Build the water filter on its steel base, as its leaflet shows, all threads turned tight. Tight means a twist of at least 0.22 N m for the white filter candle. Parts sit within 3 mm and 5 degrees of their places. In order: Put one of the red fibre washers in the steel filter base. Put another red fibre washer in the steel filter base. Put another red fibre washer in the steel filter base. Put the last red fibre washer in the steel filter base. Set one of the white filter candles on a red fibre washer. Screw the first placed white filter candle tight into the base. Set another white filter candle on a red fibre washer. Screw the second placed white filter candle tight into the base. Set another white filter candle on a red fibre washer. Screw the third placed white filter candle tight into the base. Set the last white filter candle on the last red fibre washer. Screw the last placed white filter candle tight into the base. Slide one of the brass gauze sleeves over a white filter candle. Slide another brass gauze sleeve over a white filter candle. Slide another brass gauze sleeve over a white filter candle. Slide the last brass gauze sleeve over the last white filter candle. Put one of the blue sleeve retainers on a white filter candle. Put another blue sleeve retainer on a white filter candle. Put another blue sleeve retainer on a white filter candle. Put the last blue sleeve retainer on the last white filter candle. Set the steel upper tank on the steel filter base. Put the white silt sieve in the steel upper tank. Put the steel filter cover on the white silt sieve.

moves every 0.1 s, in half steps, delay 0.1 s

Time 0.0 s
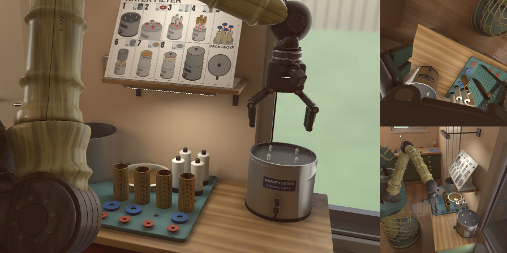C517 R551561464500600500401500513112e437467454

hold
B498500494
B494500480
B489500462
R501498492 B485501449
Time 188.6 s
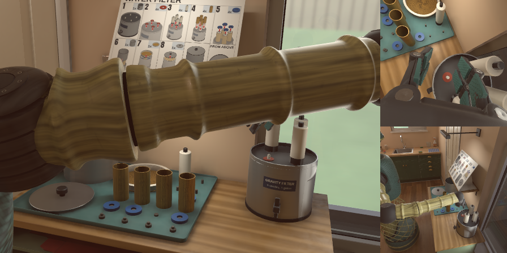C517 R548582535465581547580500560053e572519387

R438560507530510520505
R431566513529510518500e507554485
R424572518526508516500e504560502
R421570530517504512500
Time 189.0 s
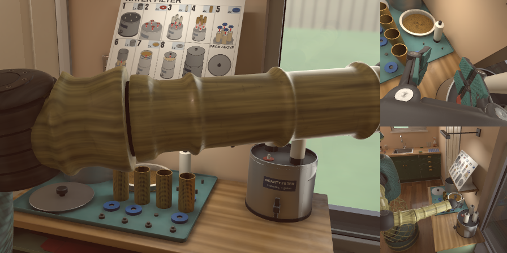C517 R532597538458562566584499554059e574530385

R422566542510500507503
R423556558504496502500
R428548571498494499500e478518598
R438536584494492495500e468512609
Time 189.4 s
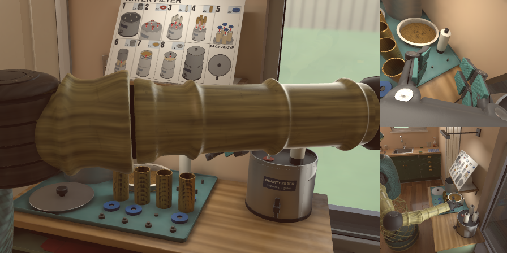C517 R518608548455558568583500555062e570534401

R445528592492492494500
R448526591490492493500
R449530583489494491500
R464526560493498492500
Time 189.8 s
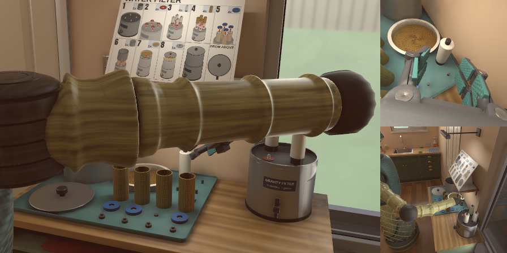C517 R506615567453564561579500561062e560535426

R476520538e476506544
R490512513
R497504503
hold
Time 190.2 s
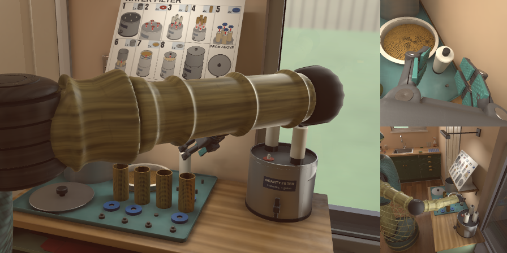C517 R502618575455567559579500561062e557536432

hold
hold
hold
R503500499
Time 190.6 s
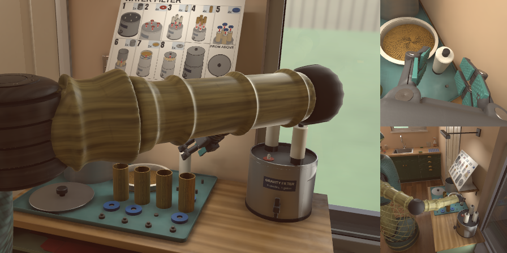C517 R501619575455567559579500561062e557536432

R503500499
hold
hold
R492510507
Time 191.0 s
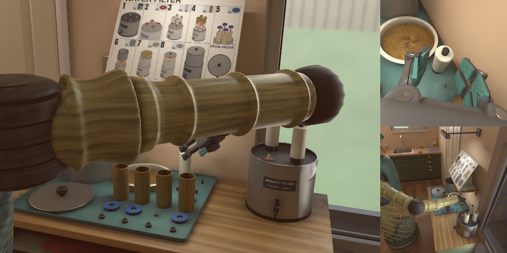C517 R502619575455567559579500561062e557536432

R484522517
R474534528
R472538533
R475534530
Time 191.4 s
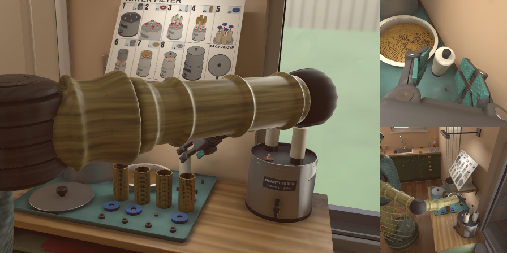C517 R498624579455567559579500561062e553540439

R481526522e482526525
R491512511
hold
hold
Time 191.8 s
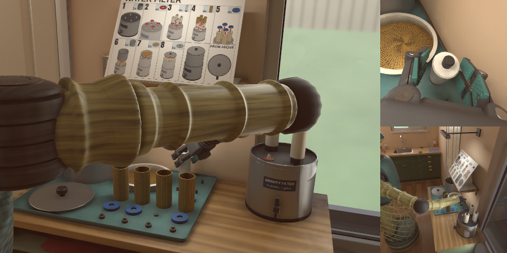C517 R495629583455567559579500561062e551544442

R498498499500500500491
R497500501
hold
hold
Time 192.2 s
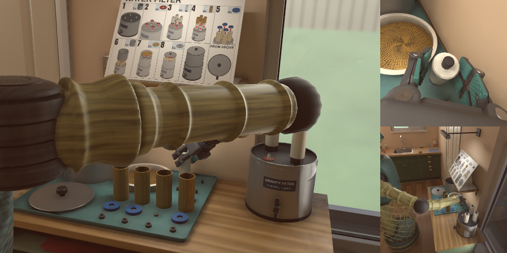C517 R495629583455567559579500561053e550544442

R500498500500500500477
hold
R498500499
hold
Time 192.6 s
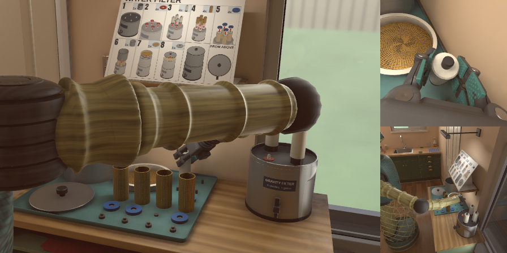C517 R495629583455567559579500561042e550544442

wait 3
R497500501
R496500500
hold
hold
